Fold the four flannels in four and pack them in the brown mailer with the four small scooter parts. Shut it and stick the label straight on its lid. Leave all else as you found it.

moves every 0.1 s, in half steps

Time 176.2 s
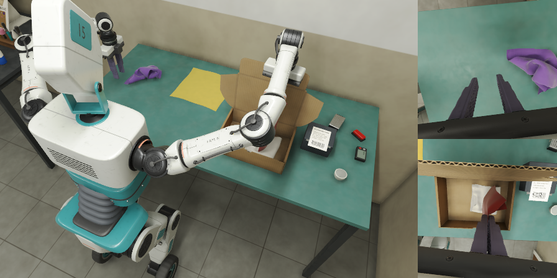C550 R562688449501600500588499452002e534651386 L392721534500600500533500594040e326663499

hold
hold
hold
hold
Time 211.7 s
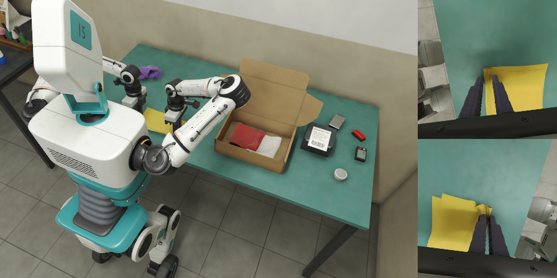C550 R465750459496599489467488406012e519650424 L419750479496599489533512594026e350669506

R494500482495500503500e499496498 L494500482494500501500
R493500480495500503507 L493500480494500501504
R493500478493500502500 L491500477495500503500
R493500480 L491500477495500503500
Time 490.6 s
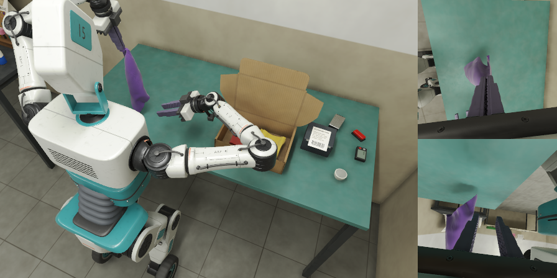C550 R449717470417547529467500406036e541677384 L411668509508597522532476592003e337632486

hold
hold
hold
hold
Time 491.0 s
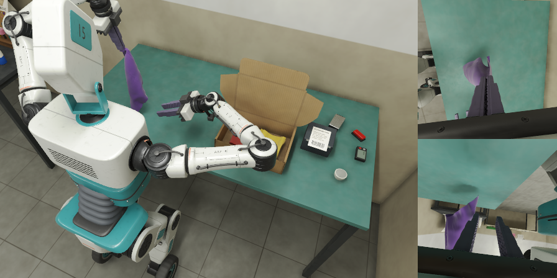C550 R449717470417547529467500406036e541677384 L411668509508597522532476592003e337632486

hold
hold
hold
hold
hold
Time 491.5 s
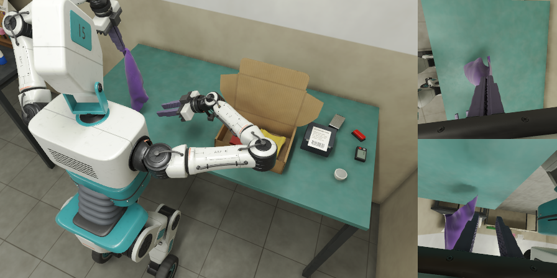C550 R449717470417547529467500406036e541677384 L411668509508597522532476592003e337632486

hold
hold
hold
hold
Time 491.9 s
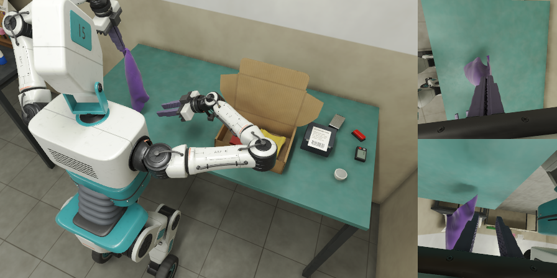C550 R449717470417547529467500406036e541677384 L411668509508597522532476592003e337632486

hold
L499500496501516502500
L498502491501530504500
L496504491501536506500
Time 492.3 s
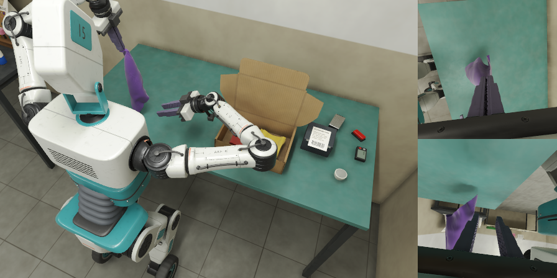C550 R449717470417547529467500406036e541677384 L411668508509597522543476587003e337633487

L496504491501538506500
L498502491501538506500
L498502491500536508500e497504503
L498504491500536508500e497498497
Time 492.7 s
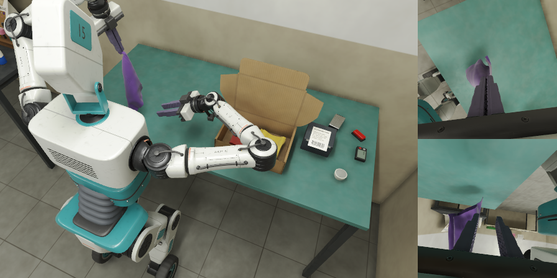C550 R449717470417547529467500406036e541677384 L410669506510598520567479572003e336635488

L498504491501536506500e492492492
L498502491499536506500e493496494
L496502491501536506500e498502501
L498504491501536506500e499506506
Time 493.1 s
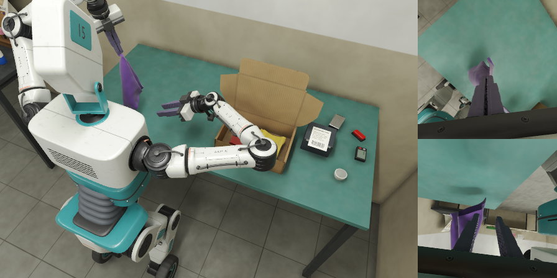C550 R449717470417547529467500406036e541677384 L410670504510598517585483550003e335634488

L498502491501536506500e501506506
L498502491499536506500e500502502
L498502493501536506500e498494493
L497502495501536506500
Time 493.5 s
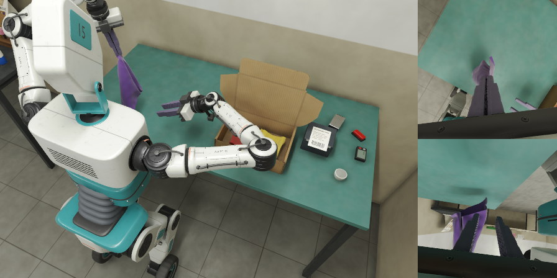C550 R449717470417547529467500406036e541677384 L409670503509599514596487525003e335635488

L498502493501538506500e502502500
L498502493501538506500
L498502493501536506500e500496498
L498502493501536506500e496490491
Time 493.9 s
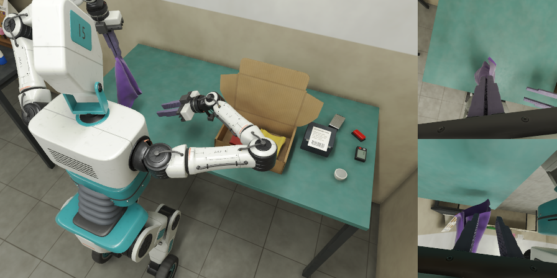C550 R449717470417547529467500406036e541677384 L409671501508599512600492497003e335635488

L499502496503536505500
L499502496503536503500
L499502496501536502500
L499500496501538502500
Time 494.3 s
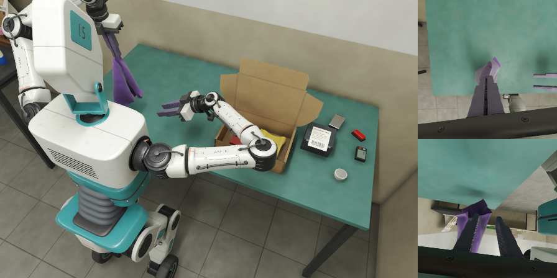C550 R449717470417547529467500406036e541677384 L409671500509599512595495470003e334635488

L499500496504538501500e493504502
L497502495503536503500
L498502493503536503500
L499502496501536502500
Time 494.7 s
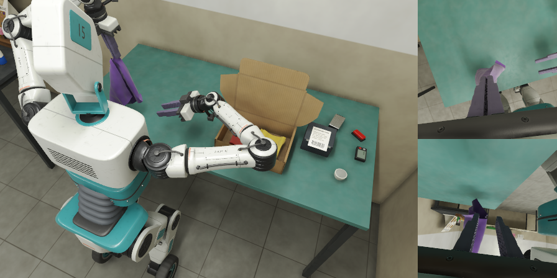C550 R449717470417547529467500406036e541677384 L408672499510599512583498444003e333637489

L499502496501536502500
L499502496503536503500
L499502496503536503500e498504501
L501500496501538502500
